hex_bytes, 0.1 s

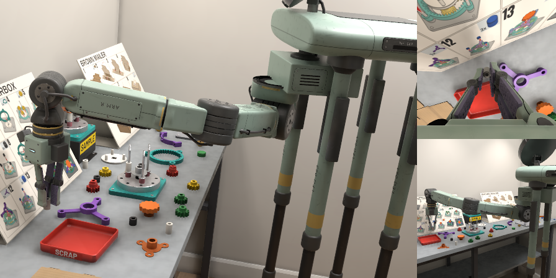R -303 538 1113, 0 100 0, 53 0 85, 13. Base. Camera 600, 3 31 95, 99 -10 0

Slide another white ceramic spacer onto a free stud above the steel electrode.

7F38C472B7F87EC8EDEC3800800800
